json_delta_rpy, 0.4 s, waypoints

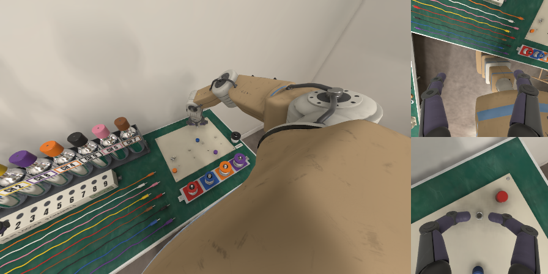R 518 -504 20, 31 -35 -88, -74 -67 0, 30, tips 0 -23 130, 0 23 131. L 294 183 448, 0 0 -100, 0 -100 0, 126, tips 0 75 146, 0 -74 147. Base. Head -49 51. Camera 68 -59 664, 41 -48 -77, -76 -65 0

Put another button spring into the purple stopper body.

{"right": {"position": {"x": 0.1, "y": 0.2, "z": -13.2}, "grip": 0.09, "thumb": {"thumb_x": 0.0, "thumb_y": 11.7, "thumb_z": 0.1}, "index": {"index_x": 0.0, "index_y": -7.9, "index_z": 0.0}}, "left": {"position": {"x": -0.1, "y": 0.0, "z": 0.1}, "rotation": {"roll": -0.1, "pitch": -0.1, "yaw": 0.0}}, "head": {"pan": 0.1, "tilt": 0.0}}
